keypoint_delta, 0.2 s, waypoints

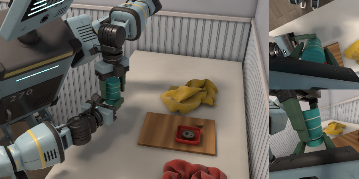R -74 585 932, 45 1 90, 90 -1 -45, 55. L -74 552 930, -1 100 -1, 77 1 64, 69. Base. Camera 719, 0 50 86, 100 -1 0

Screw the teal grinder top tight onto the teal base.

R490500505530498489506498489 L500499499462499502538501502 B500500500
